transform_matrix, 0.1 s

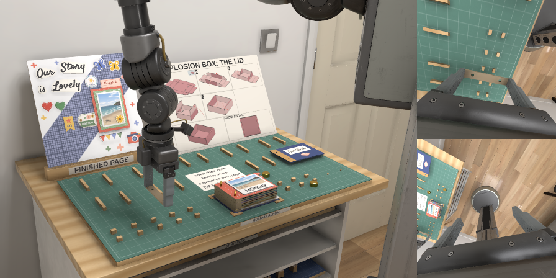R 304 -87 1318, 0 0 -100, 0 -100 0, 110. L 49 571 938, 0 0 -100, -66 -75 0, 94. Base. Camera -842 189 1448, 89 27 -37, 30 -95 3
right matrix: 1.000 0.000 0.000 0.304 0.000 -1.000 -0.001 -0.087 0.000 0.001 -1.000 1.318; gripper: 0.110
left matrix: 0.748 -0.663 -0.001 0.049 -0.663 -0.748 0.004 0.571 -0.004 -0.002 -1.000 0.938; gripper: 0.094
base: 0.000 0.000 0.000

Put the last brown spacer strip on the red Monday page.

right matrix: 1.000 0.000 0.000 0.305 0.000 -1.000 -0.001 -0.086 0.000 0.001 -1.000 1.318
left matrix: 0.757 -0.654 0.004 0.092 -0.654 -0.757 -0.004 0.533 0.006 0.000 -1.000 0.937; gripper: 0.088
